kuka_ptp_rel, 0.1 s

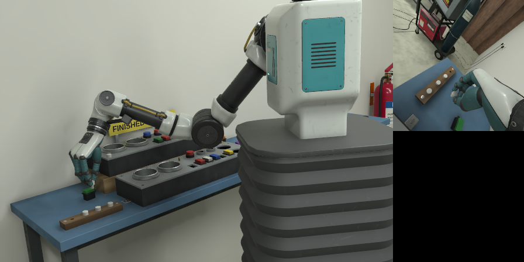R joints 31 13 83 40 -90 -46, 558 -241 92, 0 0 -100, 64 77 0, 2, tips 13 37 124, 25 58 127, 6 49 123, -10 43 56, -22 42 51. Torso joints 442. Base. Camera 335 1038 535, -7 -97 -24, -99 9 -6

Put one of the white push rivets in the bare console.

PTP_REL {A1 -0.30, A2 2.78, A3 0.55, A4 4.35, A5 -2.18, A6 -3.07}
GRIP(0.0)
